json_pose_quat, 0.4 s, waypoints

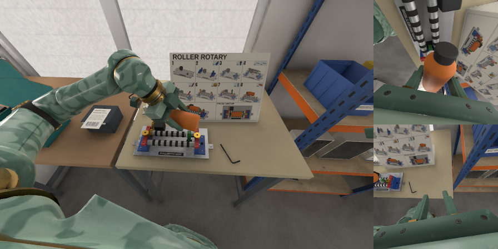R 432 -278 285, 50 28 -82, 49 -87 0, 34. L 429 146 162, 26 -49 -84, 96 0 29, 55. Base. Head 20 49. Camera 152 27 487, 61 23 -76, 35 -94 0
{"right": {"position": [0.432, -0.278, 0.285], "rotation": [0.075, -0.922, -0.243, -0.293], "gripper": 0.034}, "left": {"position": [0.429, 0.146, 0.162], "rotation": [0.277, 0.703, 0.651, -0.074], "gripper": 0.055}, "base": [0.000, 0.000, 0.000], "head": [0.355, 0.860]}

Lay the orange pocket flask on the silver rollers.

{"right": {"rotation": [0.074, -0.922, -0.243, -0.293]}, "left": {"position": [0.414, 0.196, 0.117], "rotation": [0.223, 0.576, 0.770, -0.159], "gripper": 0.045}, "head": [0.353, 0.859]}
